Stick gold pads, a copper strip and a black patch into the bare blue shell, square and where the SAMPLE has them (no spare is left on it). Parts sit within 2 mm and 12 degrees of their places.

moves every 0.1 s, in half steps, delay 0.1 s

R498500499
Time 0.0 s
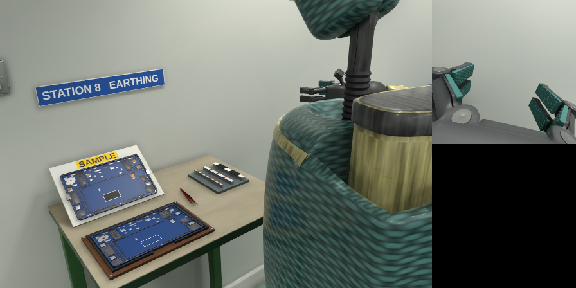C521 R585576572433507574574498567112e731587480

R498494499
R498480499e500482500
R498464499e500464500
R498454499e500456500
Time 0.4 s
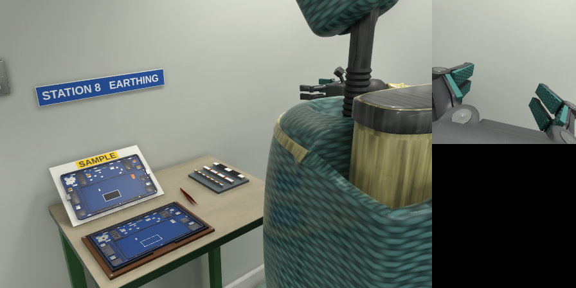C521 R585573572433507574574498567112e731586480

R498448499e499458502
R500454500e500460500
R500460500e500460500
R498462499e500460500
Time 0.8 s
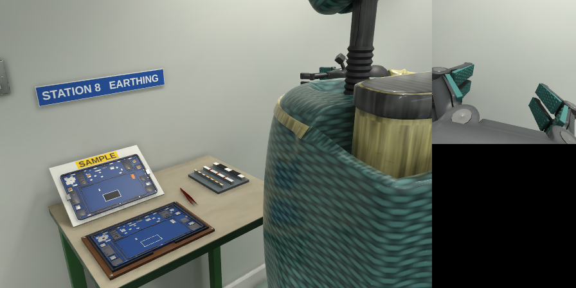C521 R585562572433507574574498567112e731576480

R498464499e500460500
R498476499e501464498
R500490500
hold
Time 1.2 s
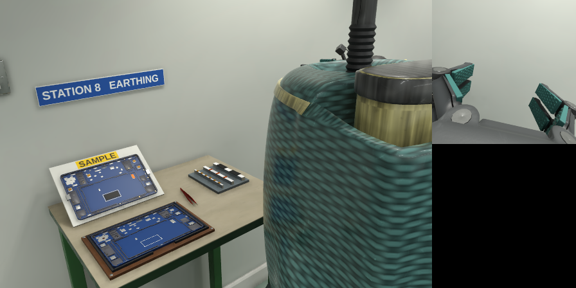C521 R585556572433508574574498567112e731567480

hold
hold
hold
R496498499498500499500
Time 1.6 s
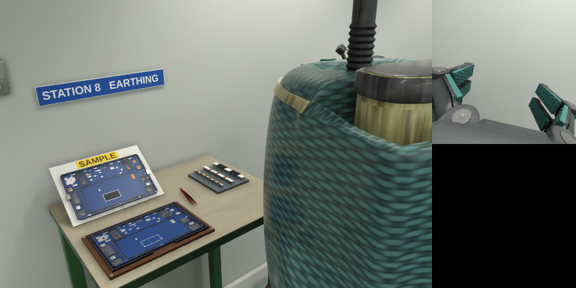C521 R585556572433507574574498567112e731567480

R493500500497500498460
R487506498493502493460
R476512495488502489460
R460518491483502485460
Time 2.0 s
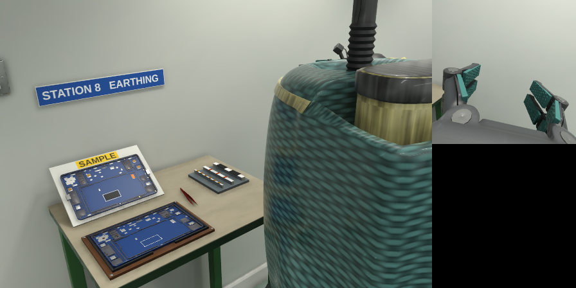C521 R583557572434513574574498567084e730566482

R447524488479502482462
R431530482477502481500
R420536477479504482500
R412536471480504483500
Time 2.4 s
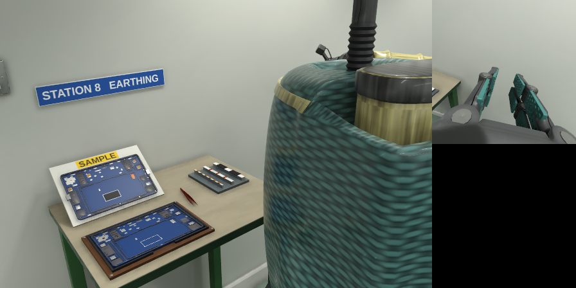C521 R570563569438533571575499566034e723561497

R410538467483502485500
R410538464485502487500e410472600
R412538461487502488500
R413540457489502492500
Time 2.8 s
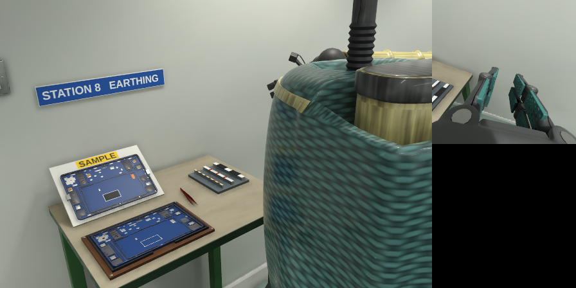C521 R551571561444548567576499565034e705554519

R412540454490502493500
R415540450490502493500
R418542450490502493500e388490572
R422542448492500494500
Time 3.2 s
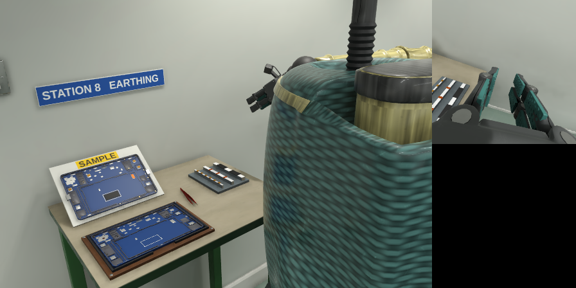C521 R532581551448556565577499563034e682548537

R422544444494500495500
R425544440495502494500
R425544440495502496500
R429546438495502496500e376514541
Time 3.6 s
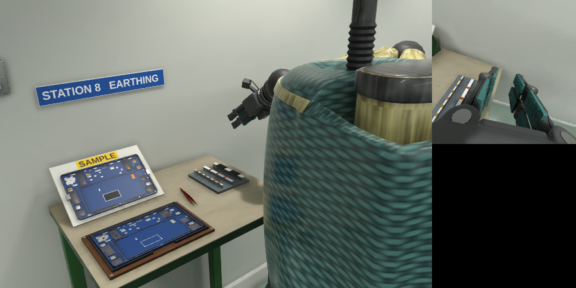C521 R515590539451561562578499563034e656547550

R434548437
R436550439498502499500
R440554436498502499500
R446556441499502502500
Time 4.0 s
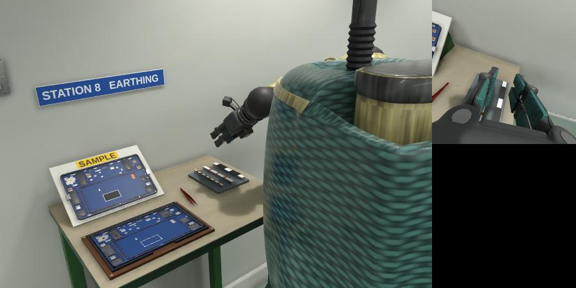C521 R500601525453563562579499561034e628550558

R455556450
R468548459502502501500
R476538468502502501500
R484524481
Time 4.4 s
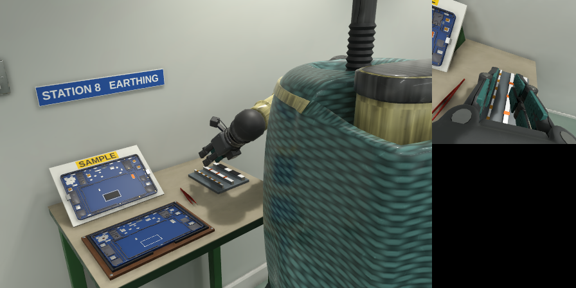C521 R491614514453562563580500560034e603559560

R494514491
R498504496502500501500
hold
R500500500
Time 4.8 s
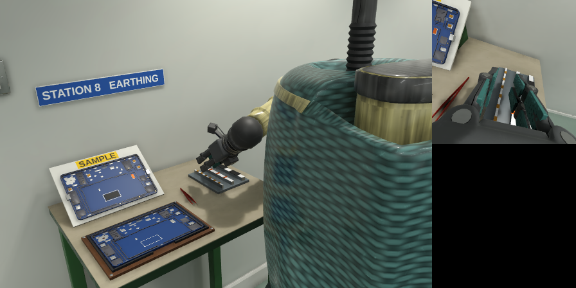C521 R490615513453561564580500559034e601560560

hold
hold
hold
hold
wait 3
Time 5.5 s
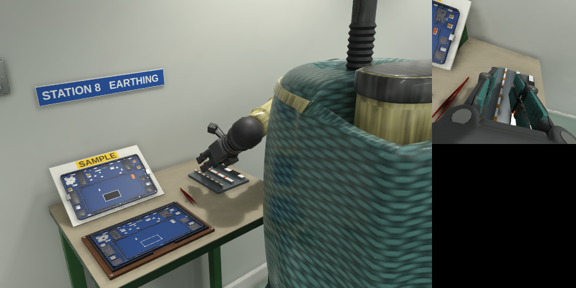C521 R490615513453561564580500560034e601560560

hold
R500516503498502499481
R501532506
R501532506
R502524504
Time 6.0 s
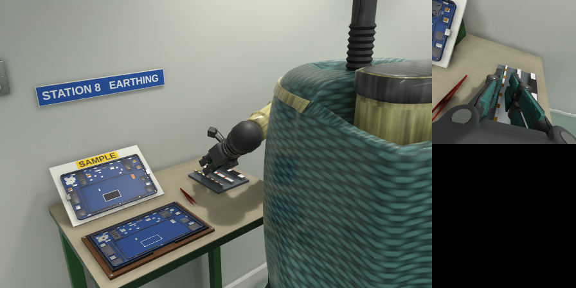C521 R490620514454562564581500559015e601562560

R502516501
R500508500
R500504500
hold
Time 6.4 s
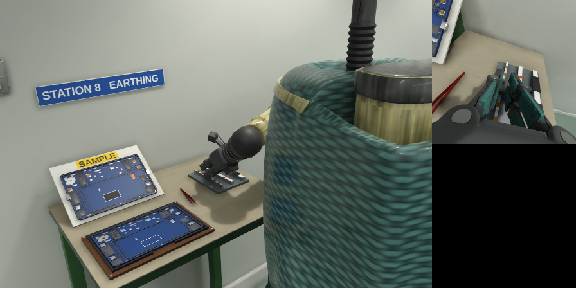C521 R490623514454562564581500559015e601565560

R500500500500500500492
hold
hold
hold
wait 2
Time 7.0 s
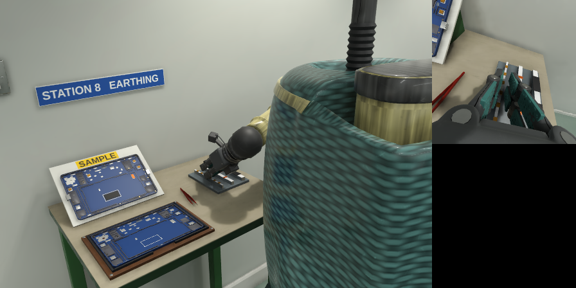C521 R490623514454562564581500559009e601565560

R498500499
hold
hold
hold
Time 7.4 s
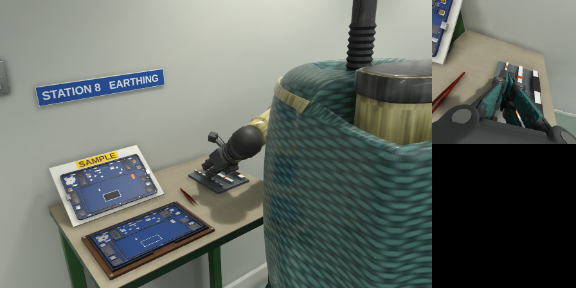C521 R490623514454562564581500559004e601565560

hold
hold
hold
hold
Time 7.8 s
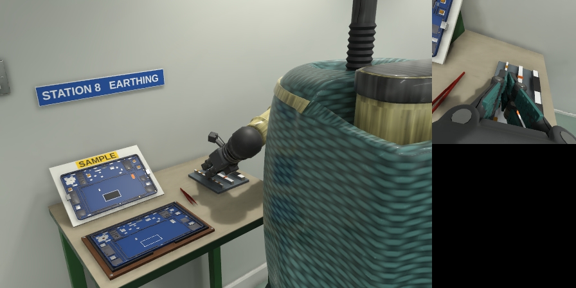C521 R490623514454562564581500559003e601565560

hold
hold
R500498500
R500496500500500500521
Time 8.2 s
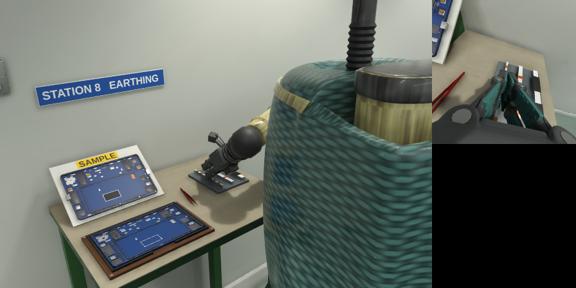C521 R490623514454562564581500559003e601565560

R500492500
R500492500
R500492500
R500494500
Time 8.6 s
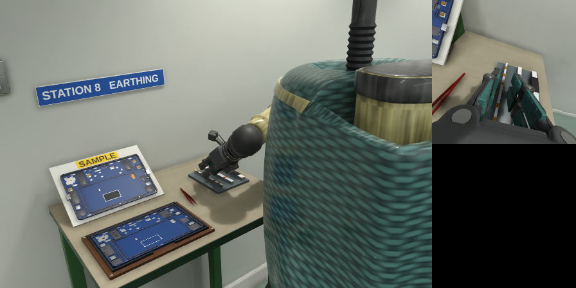C521 R490622514454562563581500559024e601564560

hold
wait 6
R496500505
R493500510
R489500515502500501500
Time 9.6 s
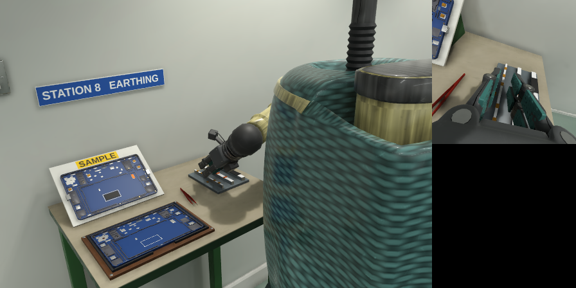C521 R490621515454562564581500559024e601564560

R487498518
R488500516502500501500
R492500511
R494500505
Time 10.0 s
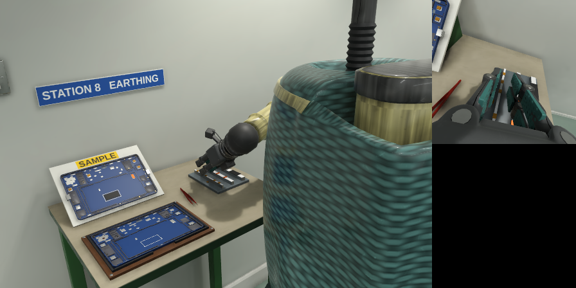C521 R488621518454561564581500559024e602563560

hold
hold
hold
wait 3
R500506500500500500491
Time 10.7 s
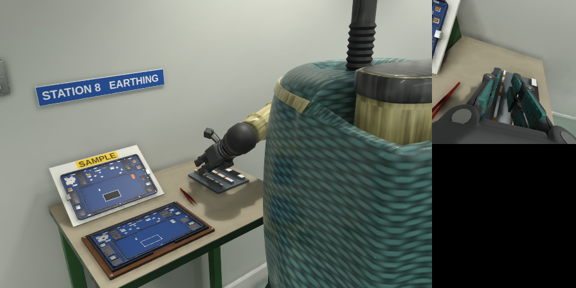C521 R487621519453561564581500559024e602563560

R500512500
R500512500
R500506500
R501502498
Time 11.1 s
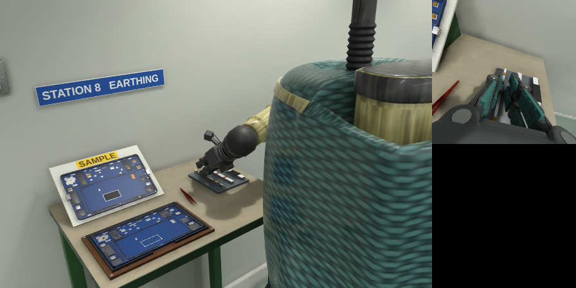C521 R487623519453561564581500559015e602565560

hold
R500500500500500500491
hold
hold
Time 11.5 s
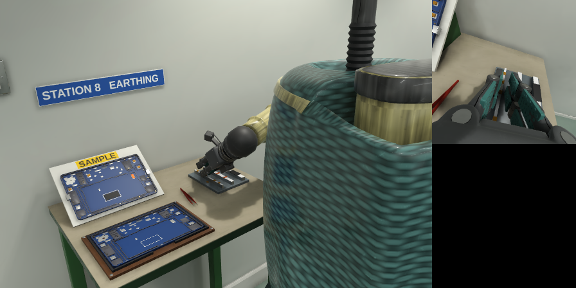C521 R487623519453561564581500559012e602565560

hold
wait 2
R498494499
R498490499
R498492499500498500500
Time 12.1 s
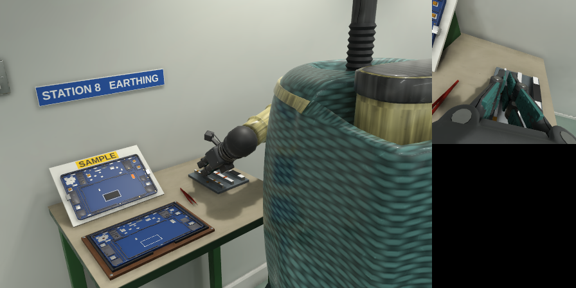C521 R487623519453561564581500559006e602565560

R500496497500496500500
R498496496500490500500
R497494493500482500500
R495490486500476500500
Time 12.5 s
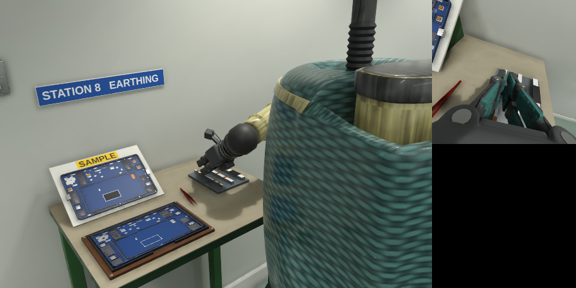C521 R487622519451561562579500562006e603563560

R494488481500470500500
R490488473500464500500
R489488465500462500500
R485490457500462500500
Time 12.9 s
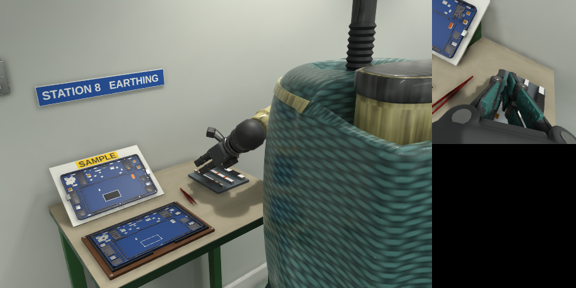C521 R485619514439561550563500578006e611560560

R481492451500462500500
R479494448498462499500
R480494443497462500500
R477496439499462502500
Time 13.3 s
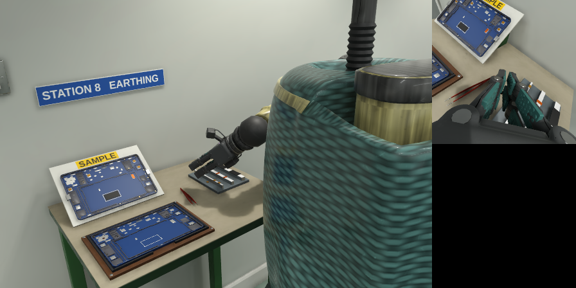C521 R481617503426561529536499593006e614555560

R479500438500460500500
R477502436500460500500
R477502436500462500500
R477504439500462500500
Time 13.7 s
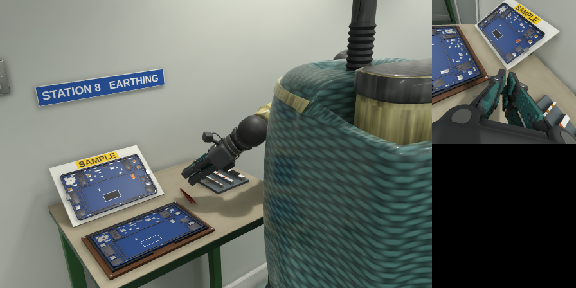C521 R476617491421561509511499599006e612553559

R478506442498462499500
R480506446497462500500
R482506447499462502500
R485508457500462500500
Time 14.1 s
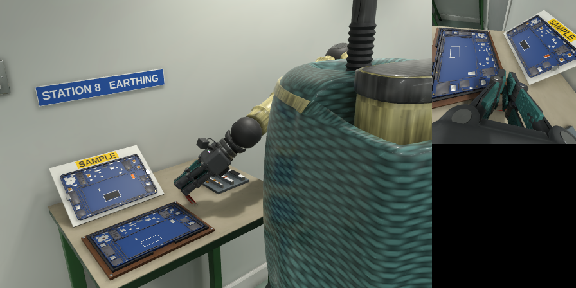C521 R472618478422561487483500599006e605547558

R485510462500462500500
R488510469500464500500
R492512477498466499500
R495508486498472499500
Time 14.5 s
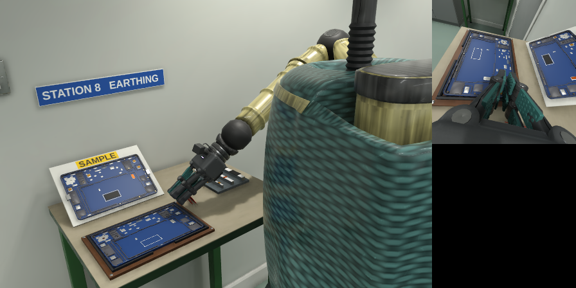C521 R469620469428560465456499590006e596533554

R497506490500478500500
R499504494501486498500
R500504497501494498500
R498500499500498500500
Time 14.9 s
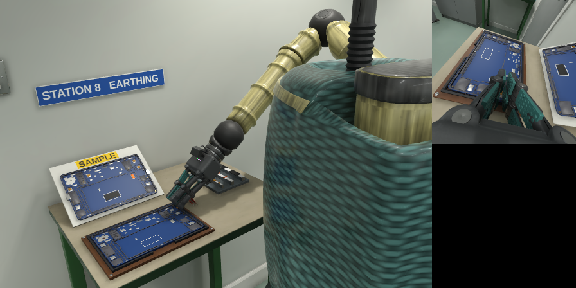C521 R468622467435560453441500581006e587518547

R500500500
hold
hold
hold
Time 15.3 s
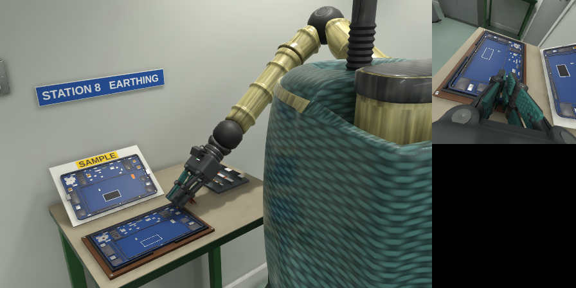C521 R468622467436560453441500581006e587518547

hold
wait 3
R500512500
R497522500
R496520502
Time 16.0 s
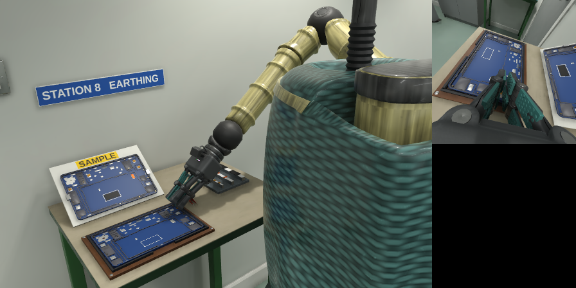C521 R468623467436560453441500581006e587519548

R499510502
R501504498
R501502498501502498505
hold
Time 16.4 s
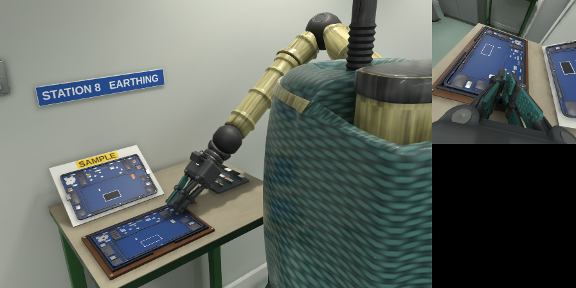C521 R467626467436560453441500581006e586522549

R498500499500500500500
hold
hold
hold
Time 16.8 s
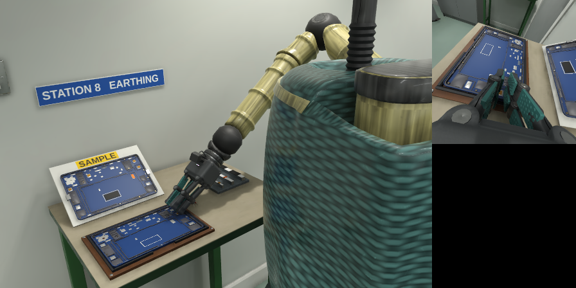C521 R467626467436561453441500581012e586523549

R498496499
R497494498500500500494
R498496499500500500489
hold
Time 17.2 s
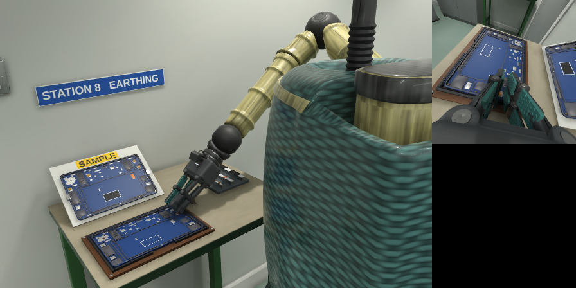C521 R467625467436561453441500581005e586522549

hold
hold
hold
R500502497
R501504498
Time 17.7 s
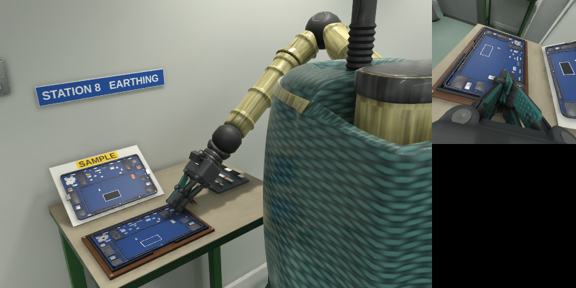C521 R467625467436561453441500581000e586522549

R500504500
hold
R500502500
hold
hold
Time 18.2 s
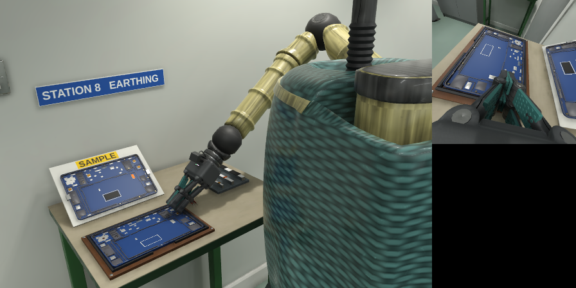C521 R467626467436560453441500581000e586523549

hold
R500500500
R500494500
R498490499
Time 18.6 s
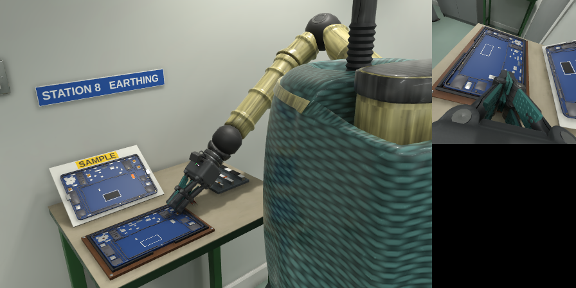C521 R467625467435560453441500581000e586522549

R498490499500502500500
R500494503500504500524
R503494507500510500500
R503492507500518500500
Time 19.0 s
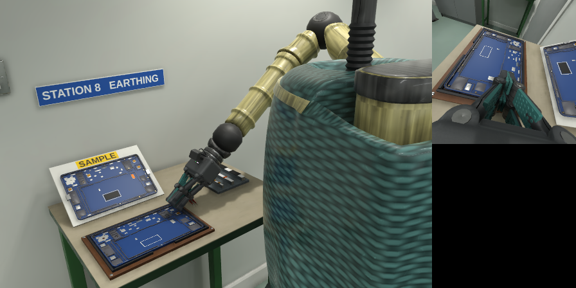C521 R467624467434561455443500582003e587522549

R502488514500524500500
R505486521500530500500
R508486530499534502500
R512486538499536502500
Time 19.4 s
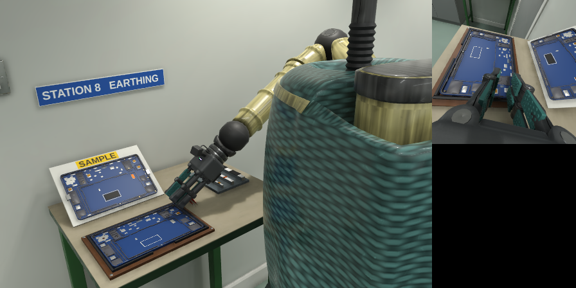C521 R468621471427561469461500592024e595535555

R513488547500538500500
R514490549500538500500
R513492557502538501500
R517492562502538501500
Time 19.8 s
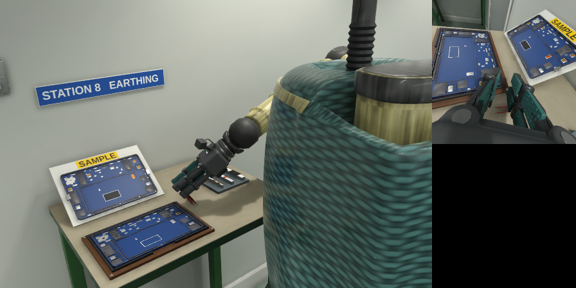C521 R471619482421561490488501599024e606550559

R517494565500538500500
R518496567500538500500
R519498566500538500500
R519498566502538501500
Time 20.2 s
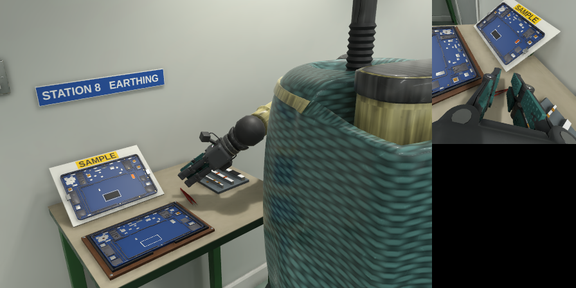C521 R475618496422561513517501599024e613556560

R517500565502536501500
R517502562502538501500e502522501
R515506558500538500500e496524502
R513506554500538500500
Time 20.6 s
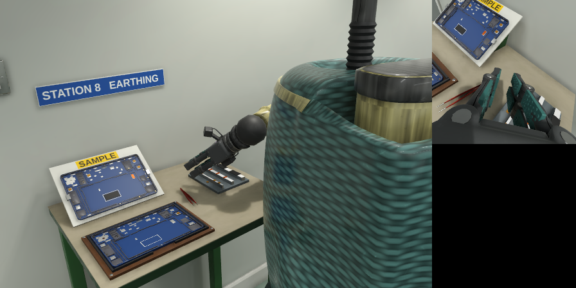C521 R480618512429560537547501588024e616562560

R512506548503538500500
R511506540503538500500
R508510530500536500500
R505510524500532500500
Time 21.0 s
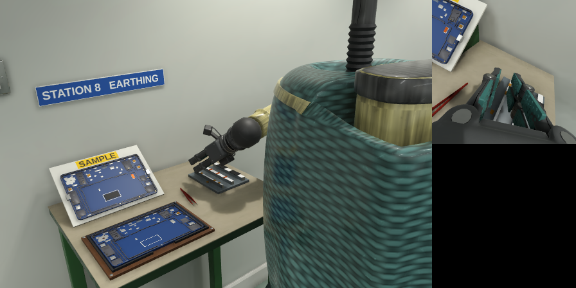C521 R483619520441560554567500574024e612564560

R502508514501526498500
R501506508501522498500
R499506504500514500500
R499504502500508500500
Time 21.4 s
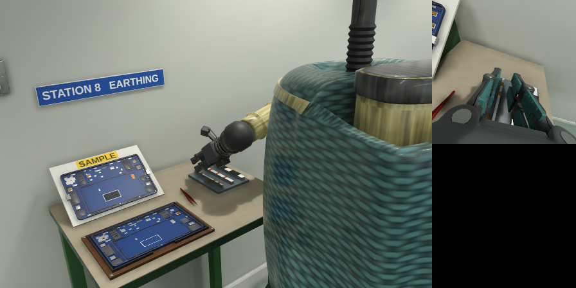C521 R484621524452560564580500560024e605567560

hold
hold
hold
hold
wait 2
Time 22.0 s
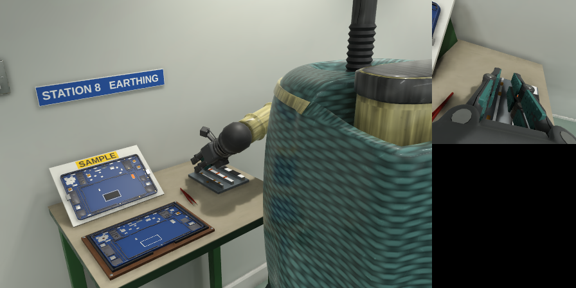C521 R484621524453560565581500558024e603567560

hold
R500506500500500500491
R498512499
R498512499500498500500
R500506500
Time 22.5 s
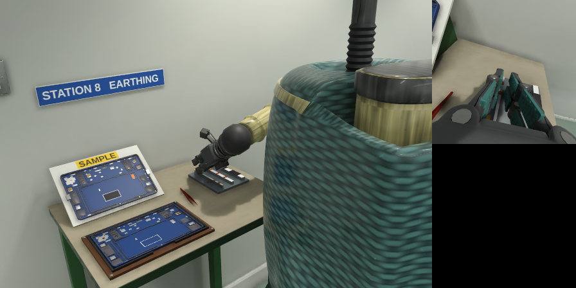C521 R483623524453560565581500558015e603568560

hold
R500500500
R498500499500500500492
hold
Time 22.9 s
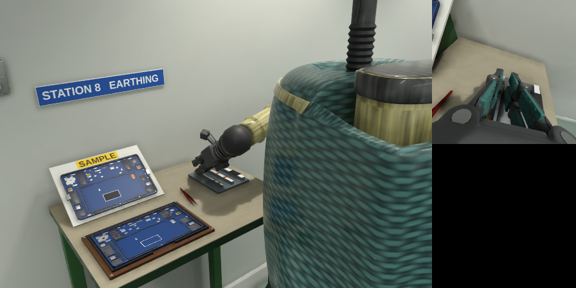C521 R483623524453560565581500559015e603569560

hold
R500500500
hold
R500500500500500500497
hold
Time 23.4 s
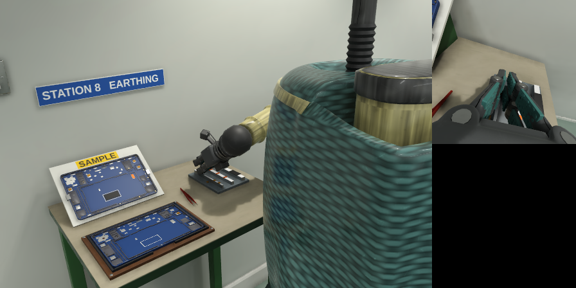C521 R483624524453560565581500559007e603569560

hold
R500494500
R500490500
R498492499
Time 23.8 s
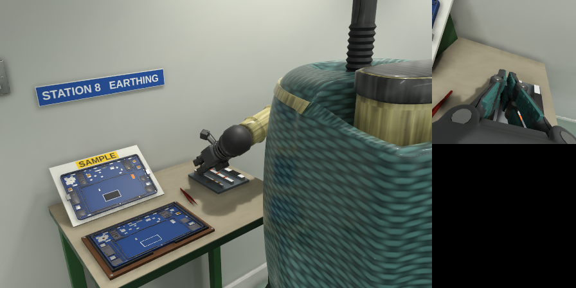C521 R483623524453560565581500559006e603568560

R500496497500496500500
R499496494500488500500
R499492492500482500500
R495490486500476500500
